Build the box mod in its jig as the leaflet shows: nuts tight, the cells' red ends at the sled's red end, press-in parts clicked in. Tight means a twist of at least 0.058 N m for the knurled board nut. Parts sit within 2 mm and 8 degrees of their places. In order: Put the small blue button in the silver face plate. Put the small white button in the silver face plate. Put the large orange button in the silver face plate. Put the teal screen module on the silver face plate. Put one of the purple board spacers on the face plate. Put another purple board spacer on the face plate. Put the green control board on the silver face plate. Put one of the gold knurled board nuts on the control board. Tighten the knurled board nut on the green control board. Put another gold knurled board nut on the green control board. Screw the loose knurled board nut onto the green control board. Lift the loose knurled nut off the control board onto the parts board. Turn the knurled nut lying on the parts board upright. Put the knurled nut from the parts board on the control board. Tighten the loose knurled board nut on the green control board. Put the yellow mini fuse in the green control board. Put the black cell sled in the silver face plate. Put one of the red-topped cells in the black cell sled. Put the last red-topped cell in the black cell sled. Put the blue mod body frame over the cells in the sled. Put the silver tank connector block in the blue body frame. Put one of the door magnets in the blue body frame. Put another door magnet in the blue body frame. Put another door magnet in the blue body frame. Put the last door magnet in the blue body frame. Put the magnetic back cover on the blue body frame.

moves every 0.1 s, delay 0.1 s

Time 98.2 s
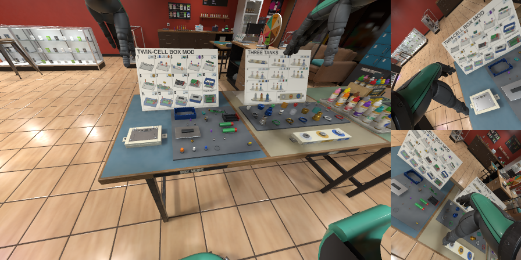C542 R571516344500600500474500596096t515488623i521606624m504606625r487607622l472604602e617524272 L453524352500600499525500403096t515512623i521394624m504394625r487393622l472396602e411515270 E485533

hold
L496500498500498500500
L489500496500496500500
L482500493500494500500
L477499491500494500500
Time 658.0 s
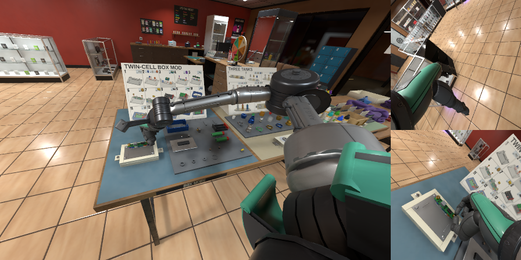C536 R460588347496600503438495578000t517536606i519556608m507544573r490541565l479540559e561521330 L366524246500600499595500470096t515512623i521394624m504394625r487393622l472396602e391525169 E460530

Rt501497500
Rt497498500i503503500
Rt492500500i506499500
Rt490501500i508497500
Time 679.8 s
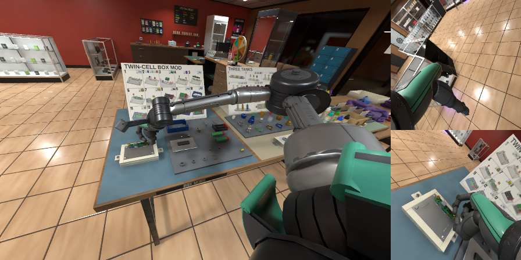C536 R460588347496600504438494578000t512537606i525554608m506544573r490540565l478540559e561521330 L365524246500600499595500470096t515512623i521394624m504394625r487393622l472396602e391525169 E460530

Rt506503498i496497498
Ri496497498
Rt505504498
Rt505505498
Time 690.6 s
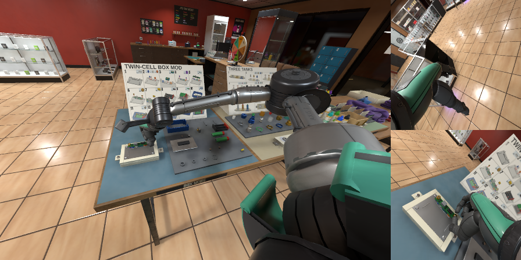C536 R460588347496600503438495578003t518534606i520560608m506544573r490540565l478540559e561521330 L366524246500600499595500470096t515512623i521394624m504394625r487393622l472396602e391525169 E460530

Rt492502500i506496500
Rt497503500i502495499
Rt502506499i497494498
Rt505507499i496493498
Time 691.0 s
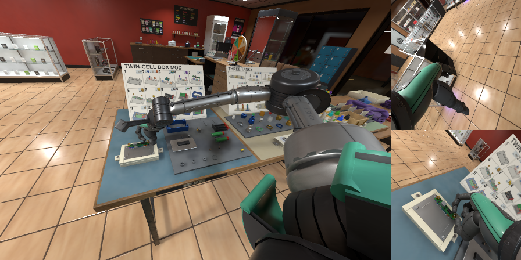C536 R460588347496600503438495578000t509536606i527555607m506544573r490540565l478540559e561521330 L365524246500600499595500470096t515512623i521394624m504394625r487393622l472396602e391525169 E460530

Rt505504499
R501500500
Rt505503498i497497498
Rt505503498i496497498
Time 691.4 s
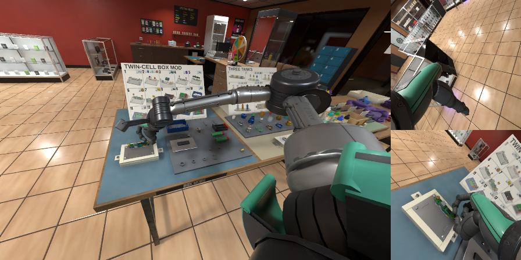C536 R460588347495600504438494578000t511538606i526554608m506544573r490540565l478540559e561521330 L365524246500600499595500470096t515512623i521394624m504394625r487393622l472396602e391525169 E460530

Rt506503498
Rt506504497i497497497
Rt505504497i497496497
Rt505504497
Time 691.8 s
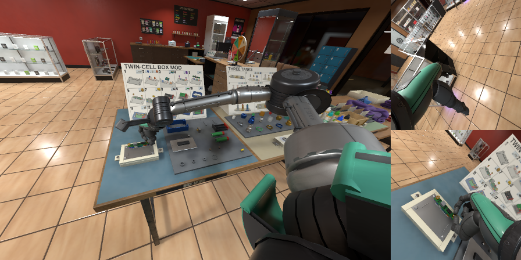C536 R460588347496600503438495578000t516537606i522555608m506544573r490540565l478540559e561521330 L366524246500600499595500470096t515512623i521394624m504394625r487393622l472396602e391525169 E460530

hold
Rt502499500i499501500
Rt502498500i499504500
Rt502497500i499505500
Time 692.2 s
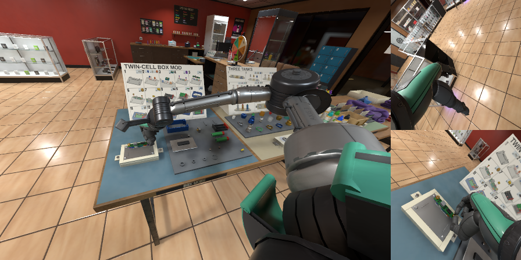C536 R460588347496600503438495578000t519535606i519557607m506544573r490540565l478540559e561521330 L366524246500600499595500470096t515512623i521394624m504394625r487393622l472396602e391525169 E460530

Rt499498500i501504500
Rt494499500i506501500
Rt490501500i509498500
Rt490502500i508496500
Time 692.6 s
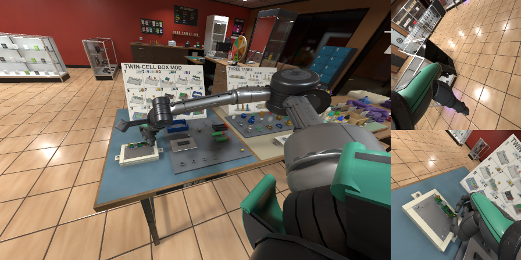C536 R460588347496600503438495578004t516534606i522560608m506544573r490540565l478540559e561521330 L366524246500600499595500470096t515512623i521394624m504394625r487393622l472396602e391525169 E460530

Rt495503500i503495500
Rt500505499i498494499
Rt504506499i496493498
Rt505505499i496495498
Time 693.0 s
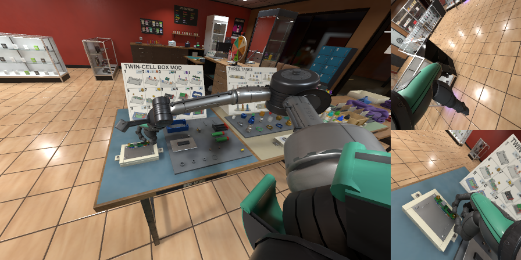C536 R460588347496600503438495578000t510538605i526554607m506544573r490540565l478540559e561521330 L366524246500600499595500470096t515512623i521394624m504394625r487393622l472396602e391525169 E460530

hold
Rt505503499
Rt505503498i497497497
Rt506503498
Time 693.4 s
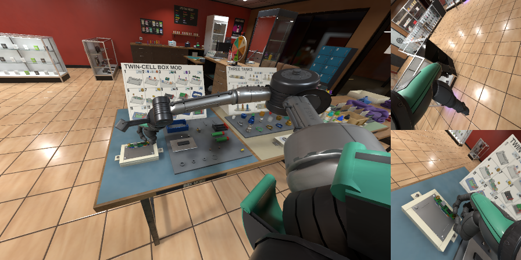C536 R460588347496600504438494578000t512538606i524555608m506544573r490540565l478540559e561521330 L366524246500600499595500470096t515512623i521394624m504394625r487393622l472396602e391525169 E460530

Rt506503498i496497498
Rt506503498
Rt505504498
Rt504504498i499496498
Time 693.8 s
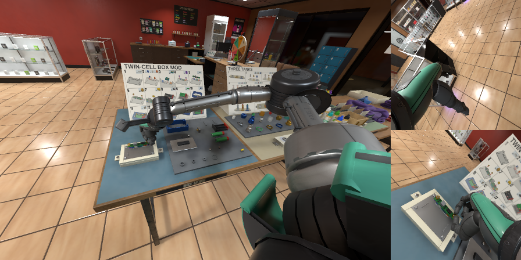C536 R460588347496600503438495578000t516537606i520556608m506544573r490540565l478540559e561521330 L366524246500600499595500470096t515512623i521394624m504394625r487393622l472396602e391525169 E460530

Rt503499500i499500500
Rt503498499i499502499
Rt502497499i499505499
Rt500497500i500504500
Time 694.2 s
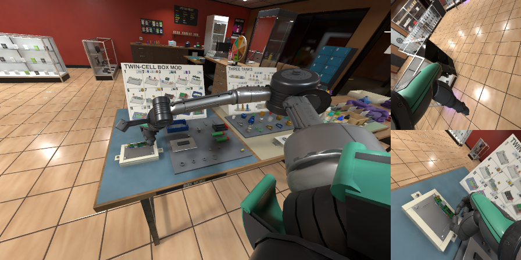C536 R460588347496600503438495578000t520536606i519557607m506544573r490540565l478540559e561521330 L365524246500600499595500470096t515512623i521394624m504394625r487393622l472396602e391525169 E460530

Rt495498500i503502500
Rt491500500i507499500
Rt490502500i509497500
Rt493503500i506496500
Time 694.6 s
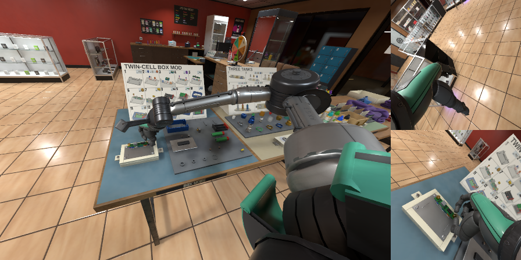C536 R460588347496600503438495578003t513534605i524559607m506544573r490540565l478540559e561521330 L366524246500600499595500470096t515512623i521394624m504394625r487393622l472396602e391525169 E460530

Rt498504500i501495500
Rt503506499i497494498
Rt505506499i496493498
Rt505504499i497496498
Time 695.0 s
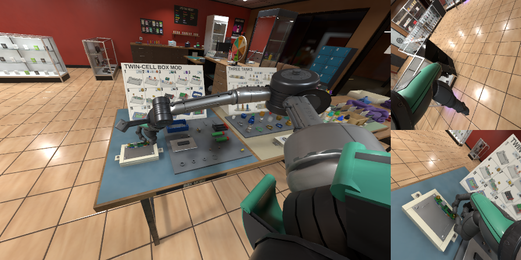C536 R460588347496600503438495578000t510538605i526553607m506544573r490540565l478540559e561521330 L366524246500600499595500470096t515512623i521394624m504394625r487393622l472396602e391525169 E460530

hold
Rt505503498i497497498
Rt505503498i496497498
Rt506503498i496497498
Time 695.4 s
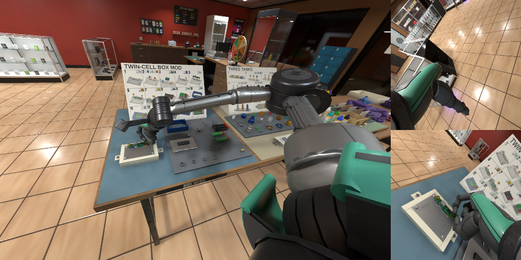C536 R460588347496600504438494578000t513538606i525554608m506544573r490540565l478540559e561521330 L365524246500600499595500470096t515512623i521394624m504394625r487393622l472396602e391525169 E460530

Ri496497498
Rt505504498
Rt504504497
Rt504504498
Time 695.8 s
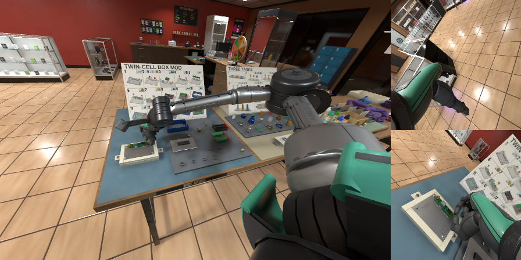C536 R460588347496600503438494578000t518536606i520556608m506544573r490540565l478540559e561521330 L366524246500600499595500470096t515512623i521394624m504394625r487393622l472396602e391525169 E460530

Rt502498500i499501500
Rt502497499i498504499
Ri499505500
Rt498498500i502504500
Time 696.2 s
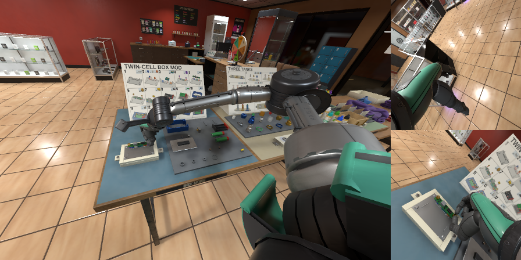C536 R460588347496600503438495578002t520534605i518559607m506544573r490540565l478540559e561521330 L365524246500600499595500470096t515512623i521394624m504394625r487393622l472396602e391525169 E460530

Rt493500500i506501500
Rt489501501i508497500
Rt490502500i507496500
Rt496503500i503495500
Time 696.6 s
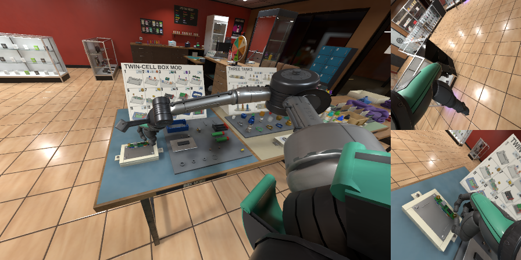C536 R460588347496600503438495578002t511534606i526559608m506544573r490540565l478540559e561521330 L366524246500600499595500470096t515512623i521394624m504394625r487393622l472396602e391525169 E460530

Rt502505499i499494499
Rt505507499i496493498
Rt505505499i496495498
hold
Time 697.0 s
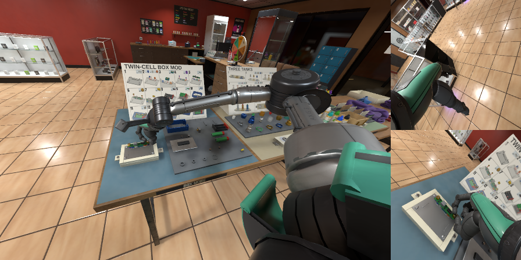C536 R460588347496600504438494578000t511538606i526553608m506544573r490540565l478540559e561521330 L366524246500600499595500470096t515512623i521394624m504394625r487393622l472396602e391525169 E460530

Rt505503499
Rt505503498i497497497
Rt505503498i496497497
Rt505503497
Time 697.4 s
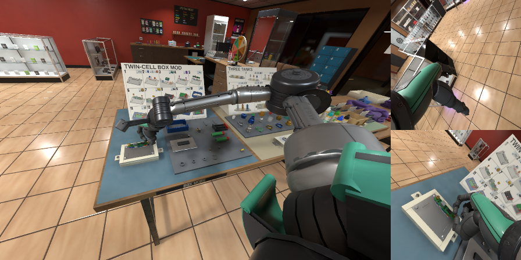C536 R460588347496600503438494578000t514537606i524555608m506544573r490540565l478540559e561521330 L366524246500600499595500470096t515512623i521394624m504394625r487393622l472396602e391525169 E460530

Rt505504498i497496498
Rt505504498
Rt505505498
Rt503500500i499500500
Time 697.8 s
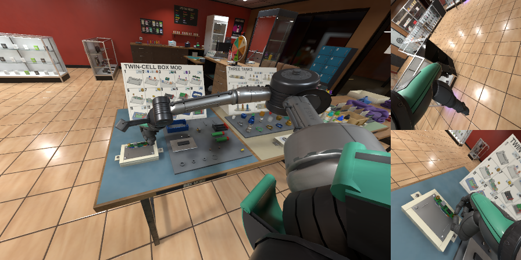C536 R460588347496600504438494578000t517536606i519556608m506544573r490540565l478540559e561521330 L366524246500600499595500470096t515512623i521394624m504394625r487393622l472396602e391525169 E460530

Rt502498499i499503499
Rt502497499i499505499
Rt499497500i500504500
Rt494499500i504502500
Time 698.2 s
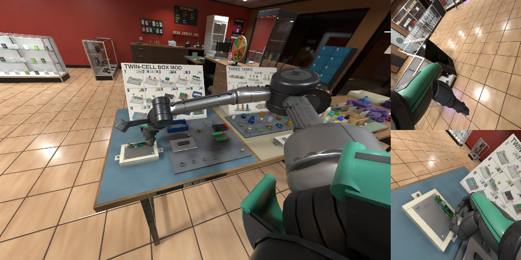C536 R460588347496600503438495578002t520534605i518559607m506544573r490540565l478540559e561521330 L365524246500600499595500470096t515512623i521394624m504394625r487393622l472396602e391525169 E460530

Rt490500500i508498500
Rt490502500i509497500
Rt494503500i504496500
Rt500504500i500495500
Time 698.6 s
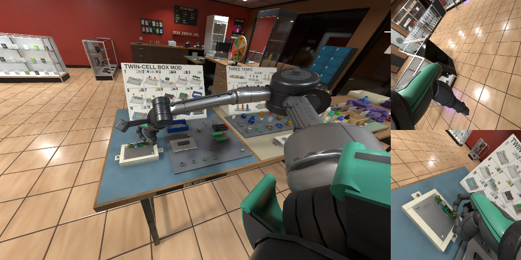C536 R460588347496600503438495578001t510535606i527558607m506544573r490540565l478540559e561521330 L365524246500600499595500470096t515512623i521394624m504394625r487393622l472396602e391525169 E460530

Rt504506499i497493499
Rt505506499i496493498
Rt504504499i497496498
Rt504503499
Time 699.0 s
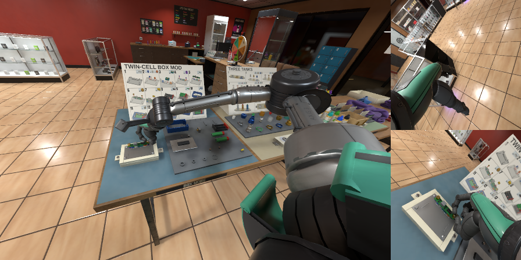C536 R460588347496600504438494578000t511538606i526553608m506544573r490540565l478540559e561521330 L366524246500600499595500470096t515512623i521394624m504394625r487393622l472396602e391525169 E460530

Rt505503498i497497497
Rt505503498i496497497
Rt505503498i496497497
Rt505503498i496496498
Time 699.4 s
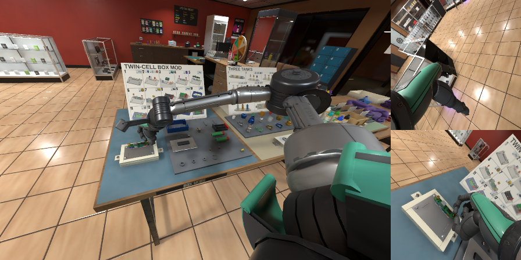C536 R460588347496600503438494578000t514537606i523555608m506544573r490540565l478540559e561521330 L366524246500600499595500470096t515512623i521394624m504394625r487393622l472396602e391525169 E460530

Rt505504498i497496498
Rt505504498
Rt504505497
Rt502498499i500502499
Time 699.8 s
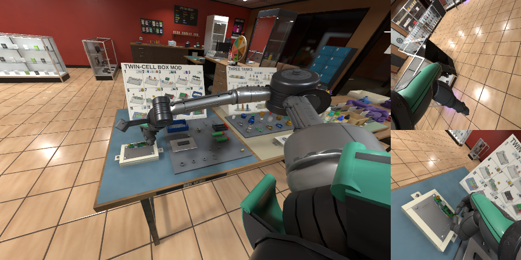C536 R460588347496600503438494578000t518536606i519556608m506544573r490540565l478540559e561521330 L366524246500600499595500470096t515512623i521394624m504394625r487393622l472396602e391525169 E460530

Rt502497499i500505499
Rt500497500
Rt496498500i502503500
Rt492500500i507500500
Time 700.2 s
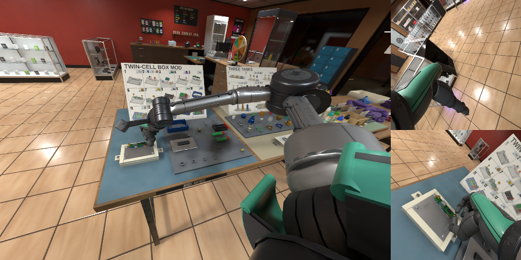C536 R460588347496600503438495578004t519533606i519560607m506544573r490540565l478540559e561521330 L365524246500600499595500470096t515512623i521394624m504394625r487393622l472396602e391525169 E460530

Rt490501500i509497500
Rt492503500i506496500
Rt497504500i501495500
Rt502506499i497494499
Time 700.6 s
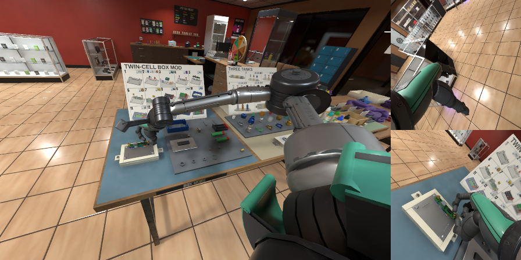C536 R460588347496600503438495578000t509536606i527556607m506544573r490540565l478540559e561521330 L365524246500600499595500470096t515512623i521394624m504394625r487393622l472396602e391525169 E460530

Rt505506499i496493499
hold
Rt504503499i497496498
Rt505503498
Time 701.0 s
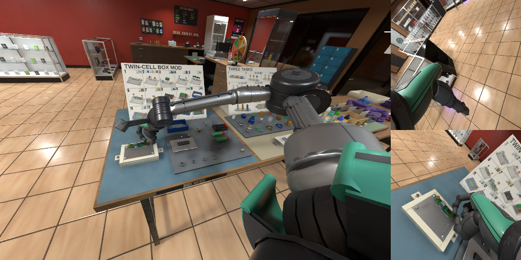C536 R460588347495600504438494578000t511538606i525554608m506544573r490540565l478540559e561521330 L366524246500600499595500470096t515512623i521394624m504394625r487393622l472396602e391525169 E460530

Ri497497497
Rt506503498i497497497
Ri496497497
Rt506504498
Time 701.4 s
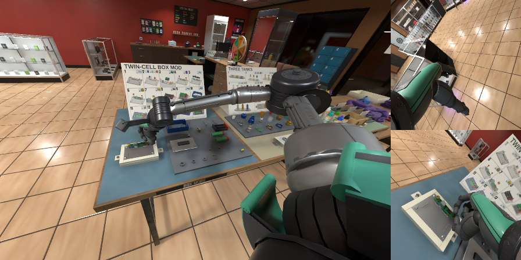C536 R460588347496600503438495578000t514537606i522555608m506544573r490540565l478540559e561521330 L366524246500600499595500470096t515512623i521394624m504394625r487393622l472396602e391525169 E460530

Ri498496498
Rt505504498
Rt502499500i499500500
Rt502498499i499504500
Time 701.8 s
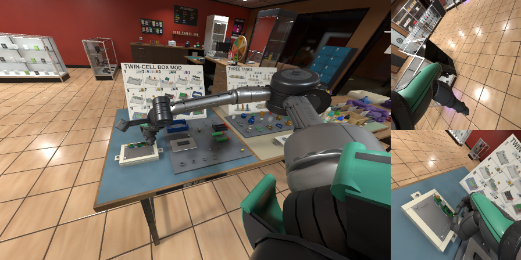C536 R460588347496600503438495578000t519536606i519556608m506544573r490540565l478540559e561521330 L366524246500600499595500470096t515512623i521394624m504394625r487393622l472396602e391525169 E460530

Rt501497499i499505500
Rt498497500i501504500
Rt494499500i506501500
Rt490501501i508498500
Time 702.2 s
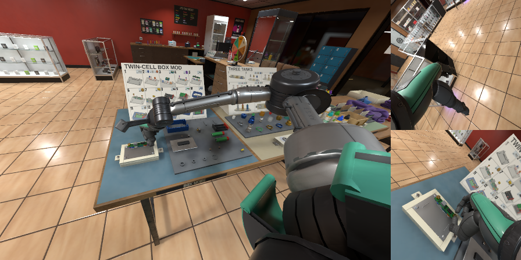C536 R460588347496600503438495578004t518534605i519560608m506544573r490540565l478540559e561521330 L366524246500600499595500470096t515512623i521394624m504394625r487393622l472396602e391525169 E460530

Rt491502500i508496500
Rt495503500i503495499
Rt500505499i499494499
Rt504506499i496493498
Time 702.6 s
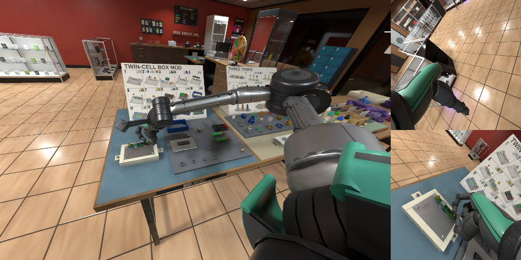C536 R460588347496600503438495578000t509537606i527555607m506544573r490540565l478540559e561521330 L365524246500600499595500470096t515512623i521394624m504394625r487393622l472396602e391525169 E460530

Rt505505499
hold
Rt505503499i497497498
Rt505503498
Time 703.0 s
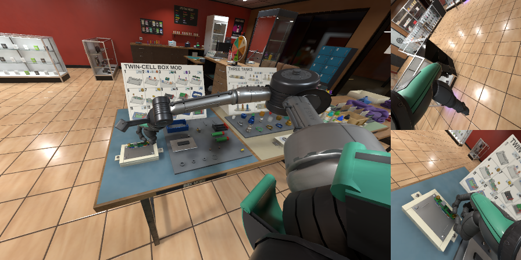C536 R460588347495600504438494578000t511538606i525554608m506544573r490540565l478540559e561521330 L366524246500600499595500470096t515512623i521394624m504394625r487393622l472396602e391525169 E460530

Rt506503498i496497497
Ri496496497
Rt505503497i496496497
Rt505504498
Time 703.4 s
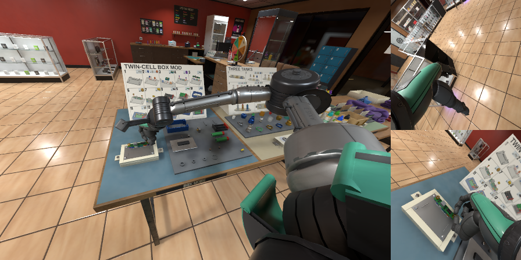C536 R460588347496600503438495578000t515537606i521555608m506544573r490540565l478540559e561521330 L366524246500600499595500470096t515512623i521394624m504394625r487393622l472396602e391525169 E460530

Ri499496498
Rt503500500i499500500
Rt502498499i500502500
Rt502497499i499505500
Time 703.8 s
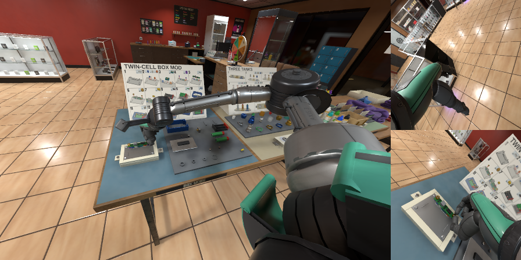C536 R460588347496600503438495578000t519536606i519556608m506544573r490540565l478540559e561521330 L366524246500600499595500470096t515512623i521394624m504394625r487393622l472396602e391525169 E460530

Rt500497500i500504500
Rt496499500i504502500
Rt491500500i507499499
Rt490502500i509497500
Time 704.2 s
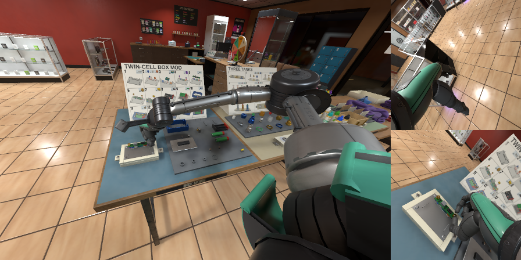C536 R460588347496600503438495578003t517534605i521560608m506544573r490540565l478540559e561521330 L366524246500600499595500470096t515512623i521394624m504394625r487393622l472396602e391525169 E460530

Rt493502500i505496500
Rt498504500i501495500
Rt503506499i497494498
Rt505507499i496493498
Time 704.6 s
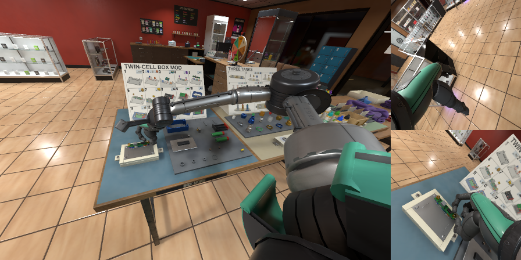C536 R460588347496600503438495578000t509537606i527555607m506544573r490540565l478540559e561521330 L366524246500600499595500470096t515512623i521394624m504394625r487393622l472396602e391525169 E460530

Rt505504499i497496498
hold
Rt505503498i497497497
Rt505503498i496497498
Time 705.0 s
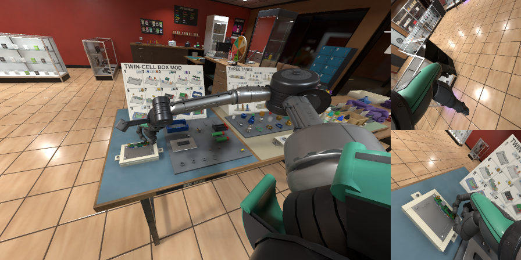C536 R460588347496600504438494578000t512538606i525554608m506544573r490540565l478540559e561521330 L366524246500600499595500470096t515512623i521394624m504394625r487393622l472396602e391525169 E460530

Rt506503498
Ri496496498
Rt505504498
hold
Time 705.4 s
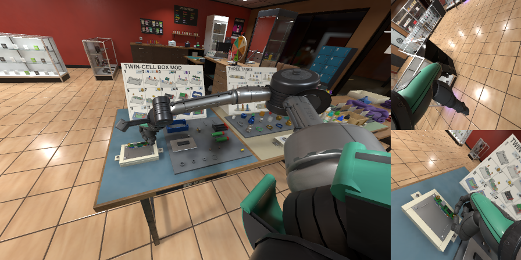C536 R460588347495600503438494578000t516537606i520556608m506544573r490540565l478540559e561521330 L365524246500600499595500470096t515512623i521394624m504394625r487393622l472396602e391525169 E460530

hold
Rt503498499i499501499
Rt503497499i499504499
Ri499505499
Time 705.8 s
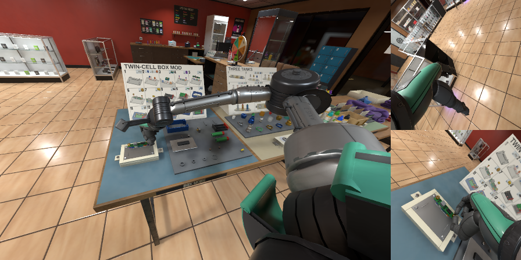C536 R460588347496600503438495578000t519535605i519557607m506544573r490540565l478540559e561521330 L365524246500600499595500470096t515512623i521394624m504394625r487393622l472396602e391525169 E460530

Rt498498500i502504500
Rt493500500i506500500
Rt490501500i509497500
Rt490502500
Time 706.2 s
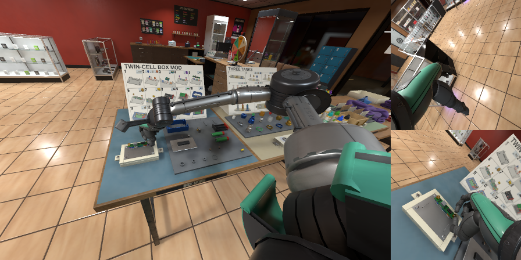C536 R460588347496600503438495578003t514534605i524559607m506544573r490540565l478540559e561521330 L366524246500600499595500470096t515512623i521394624m504394625r487393622l472396602e391525169 E460530

Rt496503500i503496500
Rt501505499i498494499
Rt505507499i496493499
Rt505505499
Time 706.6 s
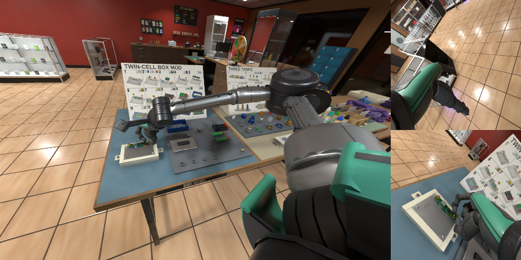C536 R460588347496600504438494578000t510538605i526553607m506544573r490540565l478540559e561521330 L366524246500600499595500470096t515512623i521394624m504394625r487393622l472396602e391525169 E460530

Ri497496499
Rt504503499i497497498
Rt505503498i497497497
Rt506503498i497497497
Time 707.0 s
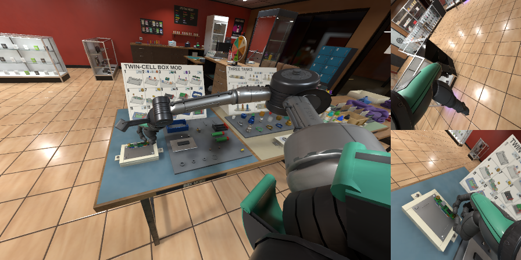C536 R460588347495600504438494578000t512538606i524554608m506544573r490540565l478540559e561521330 L365524246500600499595500470096t515512623i521394624m504394625r487393622l472396602e391525169 E460530

Rt506503498i497497497
Rt505504498i496496498
Rt505504498
hold
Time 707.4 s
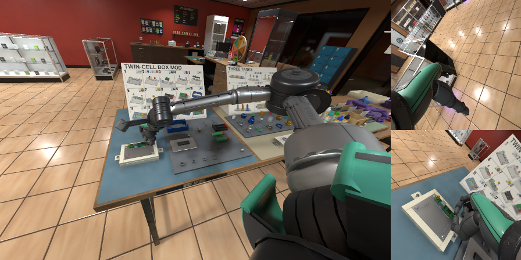C536 R460588347496600503438494578000t517536606i520556608m506544573r490540565l478540559e561521330 L366524246500600499595500470096t515512623i521394624m504394625r487393622l472396602e391525169 E460530

Rt502499499i500500499
Rt502498499i500503499
Rt502497499i500505499
Rt499497500
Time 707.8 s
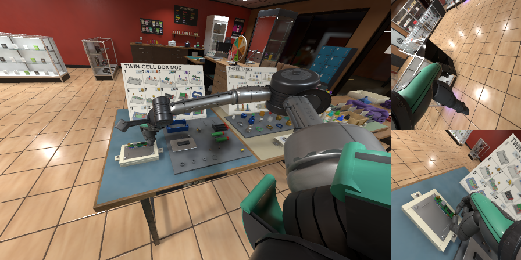C536 R460588347496600503438495578001t520535605i519558607m506544573r490540565l478540559e561521330 L365524246500600499595500470096t515512623i521394624m504394625r487393622l472396602e391525169 E460530

Rt494499500i504502500
Rt491501500i508498500
Rt490502500i509496500
Rt494503500i504496500
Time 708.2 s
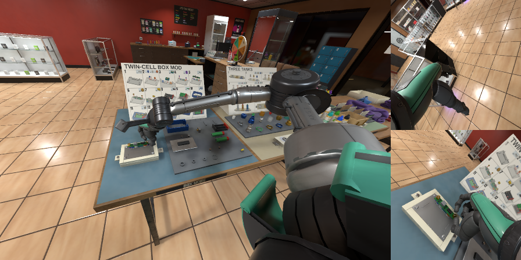C536 R460588347496600503438495578002t513534605i525559607m506544573r490540565l478540559e561521330 L366524246500600499595500470096t515512623i521394624m504394625r487393622l472396602e391525169 E460530

Rt499504500i500495500
Rt503506499i496494499
Rt505506499i496493498
Rt504503500i497496499
